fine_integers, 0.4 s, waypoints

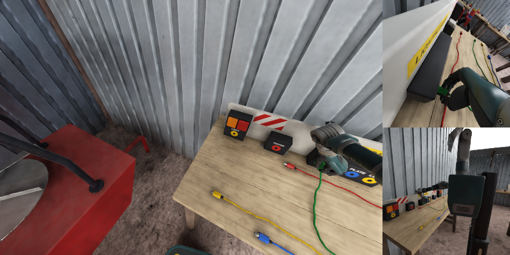R 561 -494 48, 13 1 -99, -40 -91 -7, 12, tips 14 34 124, 23 62 126, 6 60 124, -10 43 56, -22 41 51. Base. Camera 131 13 622, 68 16 -71, 22 -97 0
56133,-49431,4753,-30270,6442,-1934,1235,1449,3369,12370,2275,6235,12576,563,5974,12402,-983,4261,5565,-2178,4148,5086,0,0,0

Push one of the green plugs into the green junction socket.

57535,-49191,4903,-30257,6346,-2041,0,1700,5454,11572,2128,4625,12017,563,5183,12077,-1010,4193,5608,-2113,4071,5103,-5,4,-7
